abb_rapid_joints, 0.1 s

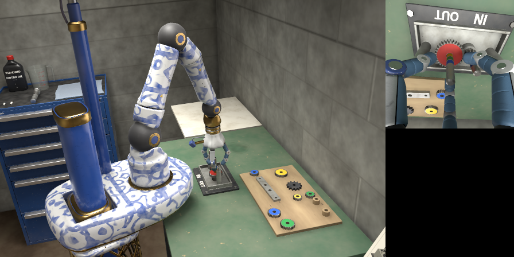R joints -14 21 -5 138 6 19 -44, 365 51 89, 2 1 -100, 67 74 2, 46, tips 0 -31 146, 27 16 147, -27 15 147. Torso joints 591. Base. Camera -353 -1115 891, 43 80 -42, 86 -50 -7
MoveAbsJ [-13.8,21.4,-4.9,138.3,6.0,19.0,-44.0], vmax, fine, tool0;
g_MoveTo 46.3;
Set_thumb [0.0,-31.1,146.4];
Set_index [27.2,15.9,146.6];
Set_middle [-26.7,15.5,146.8];
Set_torso [590.6];
Set_base [0.0,0.0,0.0];

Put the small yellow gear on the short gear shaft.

MoveAbsJ [-15.3,11.4,-8.0,141.1,4.4,21.0,-40.0], vmax, fine, tool0;
g_MoveTo 36.6;
Set_thumb [0.0,-26.5,145.4];
Set_index [21.2,11.8,144.6];
Set_middle [-19.6,11.4,144.8];
Set_base [-0.1,0.0,0.0];
